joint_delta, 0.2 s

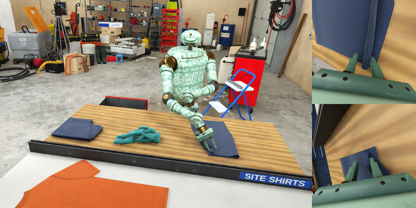R joints 46 28 -33 55 58 -49 71, 681 -335 853, 66 12 -74, -57 -55 -61, 34. L joints 57 -22 -97 72 89 -132 101, 314 -131 852, 25 27 -93, -63 -68 -37, 36. Torso joints 373. Base. Camera 1452 -1382 1697, -73 55 -40, 59 81 3

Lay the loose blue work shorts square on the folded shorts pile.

R494507503512503498503506 L498493499495501499503506 B500500500
